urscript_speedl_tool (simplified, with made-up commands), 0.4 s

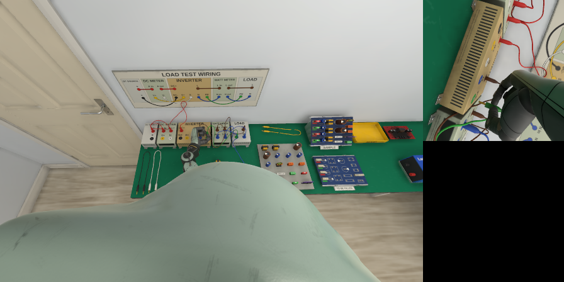R -20 894 545, 76 34 55, -58 -1 81, 0, tips 23 44 128, 26 67 131, 8 55 75, -14 52 67. Base. Head 15 61. Camera 1001, 0 88 48, 100 0 0

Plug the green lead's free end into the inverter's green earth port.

speedl(in_tool([0.032, 0.000, 0.012, 0.00, 0.01, 0.00]), a=5)
rq_move(255)
set_thumb([0.000, 0.000, 0.000])
set_index([0.000, 0.000, 0.000])
set_middle([0.000, 0.000, 0.000])
set_ring([0.000, 0.000, 0.000])
set_base([0.000, 0.000, 0.000])
set_head([0.00, 0.00])
